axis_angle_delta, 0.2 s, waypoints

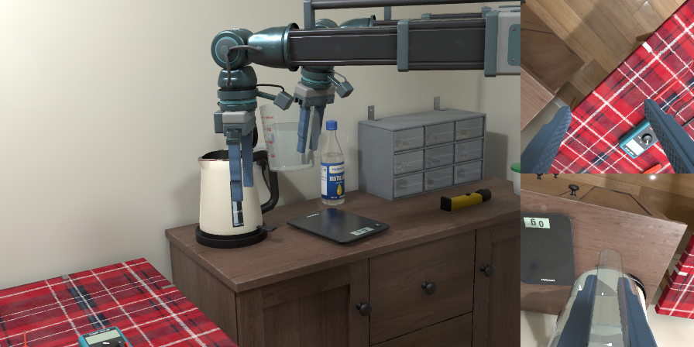R 659 -205 259, 18 -13 -97, 62 78 1, 22. L 705 109 253, 0 0 -100, -10 99 0, 80. Camera 346 1171 563, 28 -93 -25, -96 -28 -5

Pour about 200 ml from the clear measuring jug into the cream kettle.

right position: 3.2 3.8 -0.4; rotation: 0.49 0.49 -0.72 9.4; gripper: 0.0
left position: 0.0 0.0 0.0
